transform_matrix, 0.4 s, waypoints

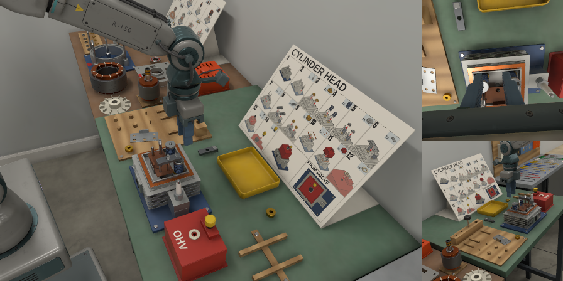R 501 -103 950, 1 -1 -100, -19 -98 0, 29. Base. Camera 188 -606 1454, 46 59 -66, 81 -58 5
matrix: 0.982 -0.190 0.011 0.501 -0.190 -0.982 -0.006 -0.103 0.012 0.004 -1.000 0.950; gripper: 0.029
base: 0.000 0.000 0.000

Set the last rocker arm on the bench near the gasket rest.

matrix: 0.982 -0.189 0.011 0.442 -0.189 -0.982 -0.007 -0.129 0.012 0.005 -1.000 0.944
